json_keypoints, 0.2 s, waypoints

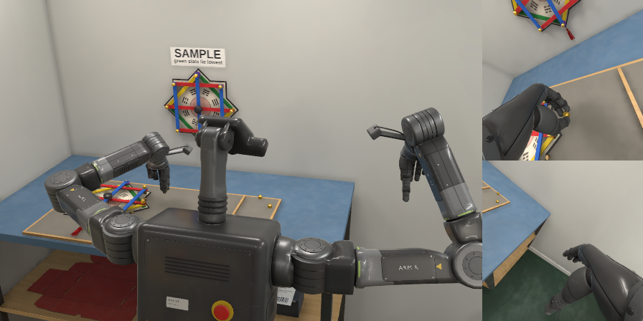R 365 -412 277, 0 0 -100, 100 0 0, 96, tips 15 -12 123, 21 106 124, 4 106 125, -13 107 122, -28 104 102. L 598 364 74, -1 0 -100, -91 -42 1, 6, tips 14 -36 124, 24 -58 126, 6 -56 125, -10 -42 59, -22 -40 54. Base. Camera -858 -352 853, 88 26 -39, 28 -96 -3
{"right": {"points": [365.5, -412.4, 397.0, 307.2, -412.3, 277.2, 423.2, -412.3, 276.9], "thumb": [15.0, -12.0, 123.1], "index": [21.1, 105.6, 124.2], "middle": [4.0, 106.2, 125.3], "ring": [-12.5, 106.7, 121.6], "little": [-28.1, 104.4, 102.2]}, "left": {"points": [599.0, 364.3, 194.2, 586.3, 359.0, 74.3, 609.6, 369.7, 74.1], "thumb": [14.5, -36.0, 124.1], "index": [24.5, -57.6, 125.9], "middle": [6.0, -55.6, 124.6], "ring": [-10.0, -41.9, 59.0], "little": [-21.6, -40.4, 53.9]}, "base": [0.0, 0.0, 0.000]}

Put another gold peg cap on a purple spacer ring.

{"right": {"points": [365.4, -412.5, 397.2, 307.1, -412.4, 277.4, 423.1, -412.4, 277.1]}, "left": {"points": [622.8, 415.6, 194.0, 613.7, 410.7, 74.0, 631.7, 419.5, 74.0], "thumb": [15.3, -42.1, 122.1], "index": [23.3, -53.1, 124.5], "middle": [6.0, -54.2, 123.7], "ring": [-10.1, -42.1, 58.9], "little": [-21.1, -39.9, 54.1]}}
